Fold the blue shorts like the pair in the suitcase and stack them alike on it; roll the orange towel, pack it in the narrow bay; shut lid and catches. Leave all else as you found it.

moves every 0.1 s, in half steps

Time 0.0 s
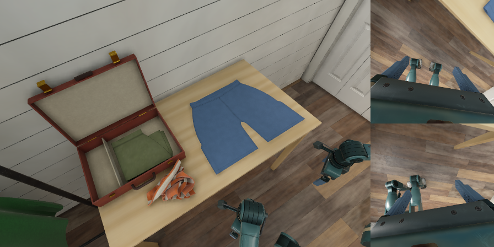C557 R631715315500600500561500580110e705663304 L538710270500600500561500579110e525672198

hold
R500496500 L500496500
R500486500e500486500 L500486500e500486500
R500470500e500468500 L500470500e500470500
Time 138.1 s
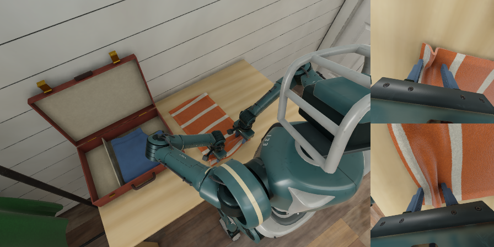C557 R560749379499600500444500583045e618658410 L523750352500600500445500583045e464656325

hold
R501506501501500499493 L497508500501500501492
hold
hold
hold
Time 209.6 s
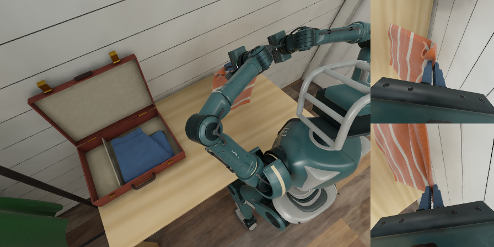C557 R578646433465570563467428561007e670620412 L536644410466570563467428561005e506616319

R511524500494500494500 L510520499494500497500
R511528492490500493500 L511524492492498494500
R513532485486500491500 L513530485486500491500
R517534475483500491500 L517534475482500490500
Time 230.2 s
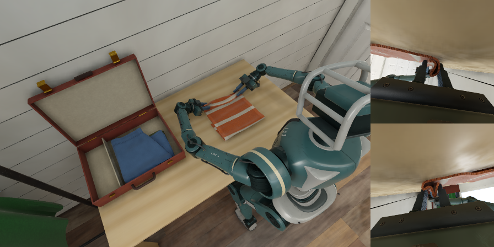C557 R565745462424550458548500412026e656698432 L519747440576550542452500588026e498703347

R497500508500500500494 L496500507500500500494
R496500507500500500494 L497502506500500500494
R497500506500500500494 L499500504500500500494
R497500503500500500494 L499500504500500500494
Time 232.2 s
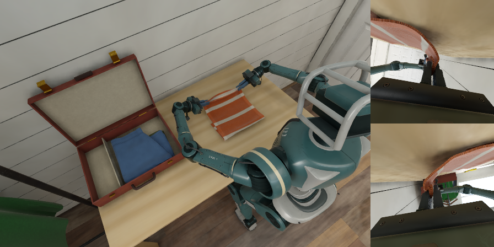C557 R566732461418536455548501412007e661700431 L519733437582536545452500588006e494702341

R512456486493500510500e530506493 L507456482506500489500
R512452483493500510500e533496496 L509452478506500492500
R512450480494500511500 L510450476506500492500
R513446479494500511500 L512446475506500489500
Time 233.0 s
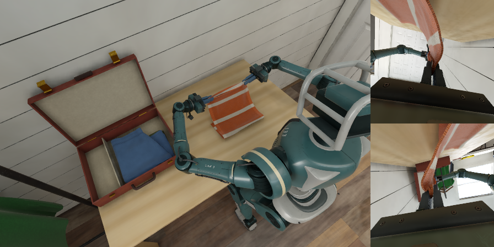C557 R571711452414521453548500412007e675700429 L524712427586521547452500588006e486701327

R503494500499500501500
hold
hold
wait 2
R503502500517496512500 L499502499521504507500
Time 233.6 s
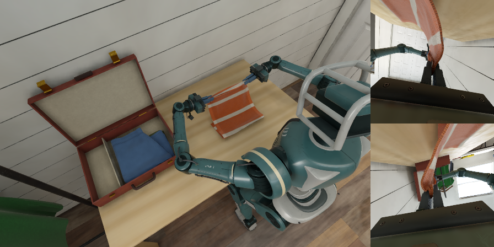C557 R571711452414521453548500412007e675700429 L524712427586521547452500588006e486701327

R503502497533492526500 L500502497541508516500
R503502497542490532500 L501502496551510521500
R503500497545490532500 L503500494551510521500
R503500497545490532500 L502502493551508521500
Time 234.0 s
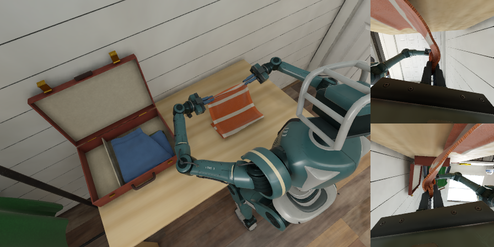C557 R572711451413516453550533420007e675704427 L525712426587516547460467585006e488705326

R503502497545492532500 L500502494551508521500e506516494
R503502497545492532500 L501502496551508521500
R503500497545492532500e499514493 L501500496551508521500
R503500497548492532500 L501502496552506522500
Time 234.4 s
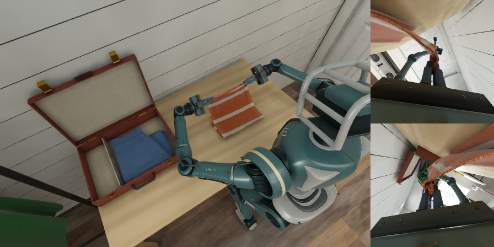C557 R572711450413511452542567439007e675708425 L525712425587511548471433569006e489709325

R501500499550494529500 L500500497553506526500
R501502499553494529500 L500500497553508529500
R503502497553492529500 L501500496552508531500
R503500497553492529500 L501502496552506531500e503508497
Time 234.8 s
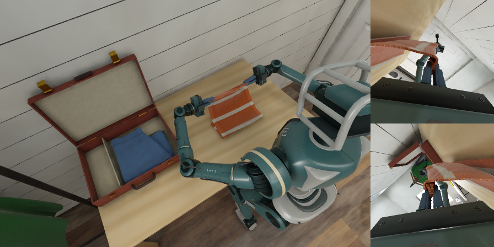C557 R573711450413511452527591470007e674711424 L525712424587510548490408539006e491712324

R501500499553494529500e499508496 L501502496553506529500
R501500499553494529500 L500502497553506529500
R501502499553492529500 L501502499550508529500
R503502497553492529500 L500500497550508529500
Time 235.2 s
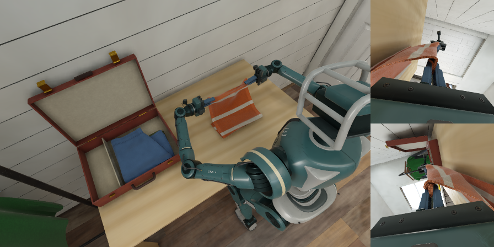C557 R573711449413510452507599508007e673714423 L526712424587511548511401502006e492714324

R503502497553494529500 L500502497553506529500
R503502497553494529500 L501502496553506529500
R501502499553494529500e497508497 L500502497553506529500e504508499
R503502500553492529500 L500502497550506529500
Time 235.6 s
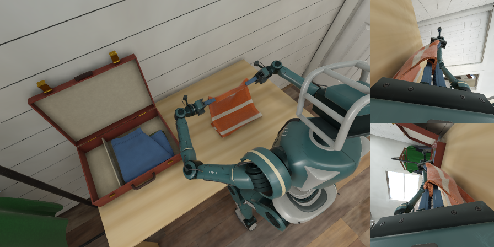C557 R573711449413510452486589544007e673716421 L526712423587510548530412464006e494717324

R503502500555492528500 L500502497552506531500
R503502497552494528500 L501502496553508529500
R503502497552494528500 L500502497553508529500
R501502499553494529500 L500504497550506529500
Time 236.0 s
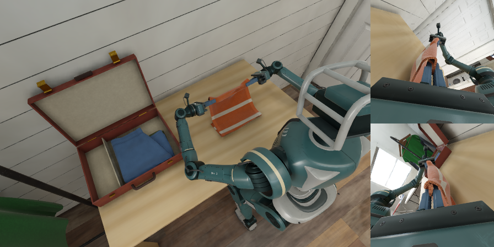C557 R573712448413510452468561572007e671719420 L527713423587510548543439433006e496720325

R501502499553494529500 L500502497550506529500
R501504499553492529500 L500502497553506529500
R501504499555492528500e496506496 L501504499553506529500e506506500
R501504499555494528500 L500504500552506531500
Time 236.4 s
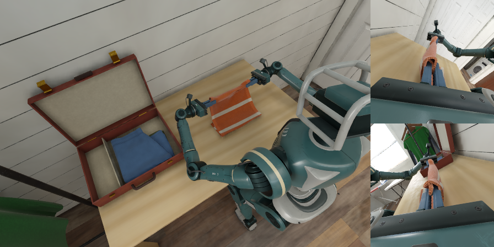C557 R573713448413510452455522586007e670721418 L527714422587510548549478416006e498722325

R503504497552494528500 L499502499552506531500
R501504499553494529500 L500504497553506529500
R500502500553494529500 L500504497552506528500
R501502499553494529500 L500504497550508529500
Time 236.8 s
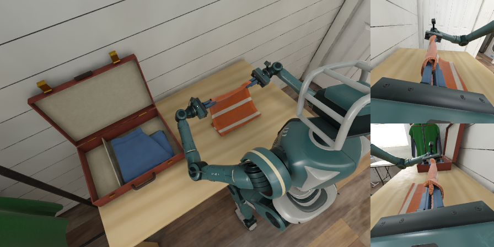C557 R574713448413510452451479585006e668724417 L527714422587510548545521413006e500724325

R501504499553492529500 L501504499552506531500
R501504499553492529500e496504496 L500504500553506529500
R501504501553494529500 L500504500553506529500
R503504500553494529500 L499504499553506529500
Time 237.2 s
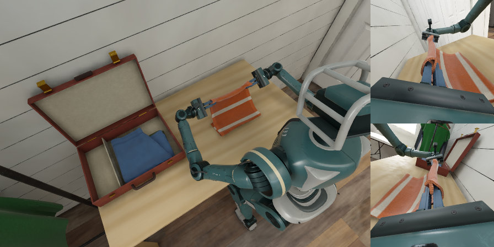C557 R574714447413510452456439567006e667725416 L527715422587510548533561427006e502726326

R501504499552494528500 L500506497553506529500e503506500
R500504497552494528500 L500504497553506529500
R500504500553494529500 L500504500552506531500
R500504500553494529500 L500504500552506531500
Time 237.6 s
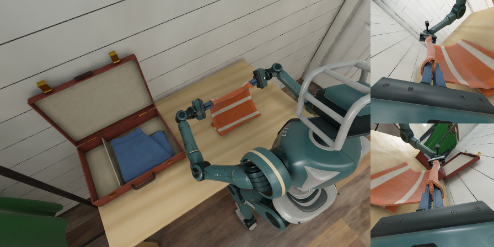C557 R574715447413510452470412537006e665727414 L527716422587510548514588455006e504727326

R501504501550494526500 L500504500548506526500
R500502500534496518500 L500502500531504518500
R500502500 L500502500
hold
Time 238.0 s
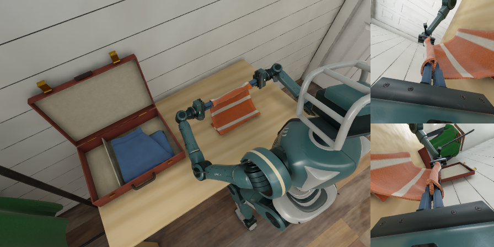C557 R574716447413510452481403513006e663728413 L527717422587511548501597477006e505728327

hold
hold
R501498501 L500498500
R501490501e506486503 L500490500e499488499
R500472500e504468501 L500472500e499472499
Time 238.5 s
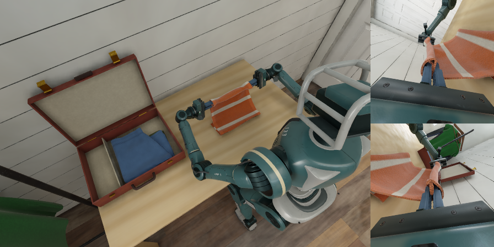C557 R574714447413510452481403514006e664727413 L527715422587511548501597476006e505727327

R500456500e501456501 L499456499e499458499
R500450500e499454501 L499450499e500454500
R500450500e500454503 L500450500e499454501
R500456500e500456500 L500456500e500456500
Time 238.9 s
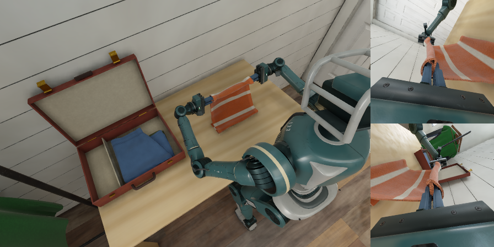C557 R574704447413510452481403514006e664718414 L527705422587511548501597476006e505718327

R503470500e500462497 L500470500e501464499
Le501482499
hold
hold
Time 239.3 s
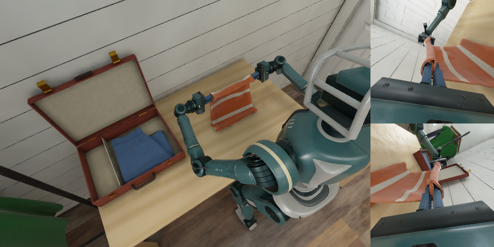C557 R574702447413510452481403514006e664714413 L527703422587511548501597476006e505713327

L499498499503500500500
R500498500
hold
hold
R503496497 L503496497
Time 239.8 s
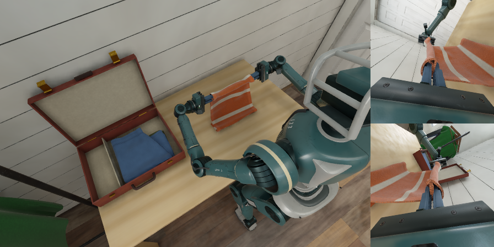C557 R574701447413510452481403514006e664714413 L527702421587510548501597477006e505714327

R512478483503500500500 L510478482
R520460466 L519460465500500503500
R526452458503498500500 L523452455
R526456458501498499500 L523456455
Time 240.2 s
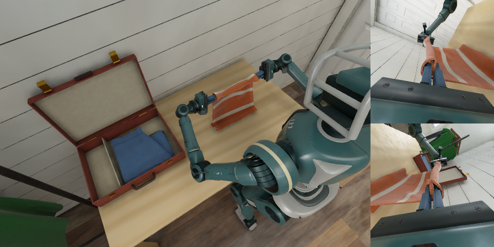C557 R578694440413512452480403512006e669714412 L531695414587512548500597477006e503714322

R523466461501500499500 L522466457499502501500
R523472461 L521472458
R523480461501500499500 L519480459500500503500
R523488461e536498485 L521488461
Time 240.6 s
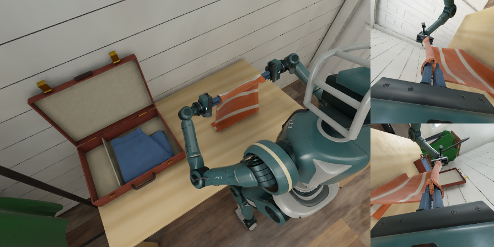C557 R583688432413514453478403512006e676715409 L536690406587513548498597476006e502715315

R523498461501498499500 L522498459500500503500
R525504459 L523504458e498504455
R525510457503500497500 L523512455
R526514455 L523516455500500503500
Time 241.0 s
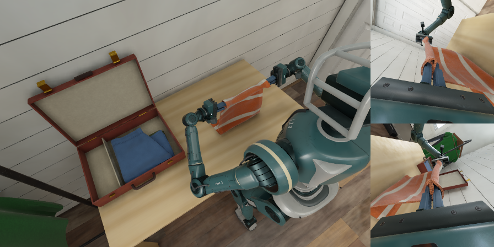C557 R588690423413516453477403511006e684715404 L541691397587514548497597475006e502716305

R525518459 L521520458
R522524465501498499500 L518524464497502503500
R516526473 L513526473
R510530485503500497500 L509528483499500504500
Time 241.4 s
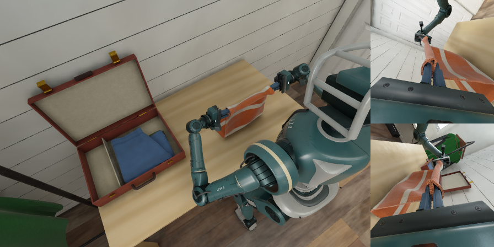C557 R592695416414516452476403510006e690717397 L545696390587516547496597474006e504718297

R503536497506500494500 L501536496498500507500
R496542510509500492500 L493542510497500511500
R488552525507498490500 L485552522497500511500
R482560534509498489500 L481558532496500513500
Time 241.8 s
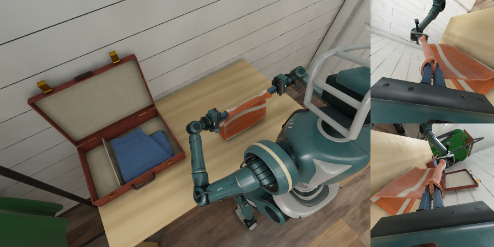C557 R590704419415523453471405506006e690718396 L543705392585523547489596472006e505719297

R479564539510498490500 L477564539496500513500
R478566543510500490500 L474566545497500514500
R477564545509500489500 L475564543496502513500
R478558543509500489500 L474558542496500513500
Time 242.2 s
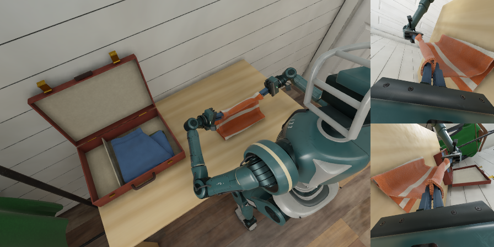C557 R585718428417532454464407500006e683719400 L538719402584532545481593470006e505719304

R478552541509500489500 L477552539496500513500
R481548538507498490500 L478546538496500513500
R481544538507498490500 L478542538496500513500
R479542539509500489500 L478542538496500513500
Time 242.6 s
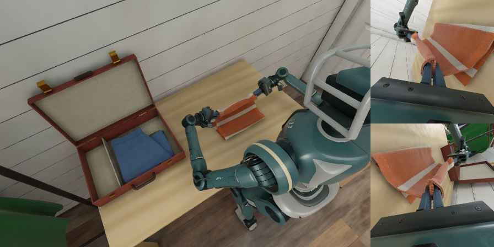C557 R580728436420539455458409495006e676718405 L534729410581540544473591467006e506719313

R479540539509500489500 L478542538497500511500
R479538539510500490500 L477540539497500511500
R479538539510500490500 L477538539496500513500
R479536539507500490500 L477534539496500513500
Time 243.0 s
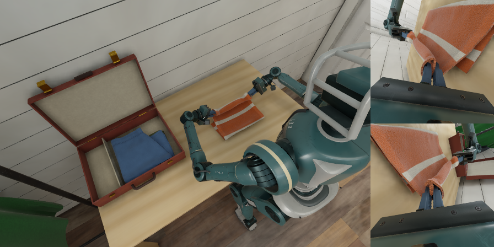C557 R576736444423547458452413490006e668716409 L529737418578547542466587465006e506717322

R479532542507498490500 L477532539496500513500
R479528539507498490500 L477528536496500513500
R488516525506500492500 L485518522
R497506508 L493506507
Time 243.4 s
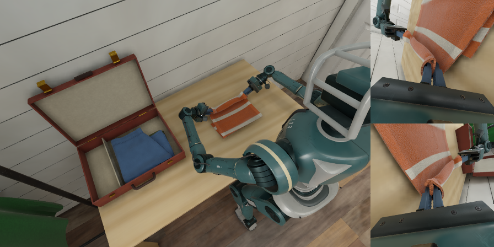C557 R572741451426553459448416486006e660713414 L525742425575552541461584463006e507713330

hold
hold
hold
R501506501506498500500 L499508501503504506500
